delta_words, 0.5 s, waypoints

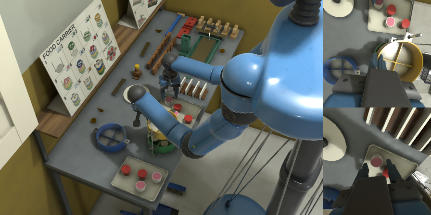R 38 1434 1365, 0 100 1, 98 0 19, 54. L -50 1356 1162, 20 94 29, 88 -4 -47, 6. Base. Camera 2315, 0 74 67, 100 0 0

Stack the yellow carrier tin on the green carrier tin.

R down 1 tipaway 0 L down 53 near 1 tipaway 0 open 10 B500500500
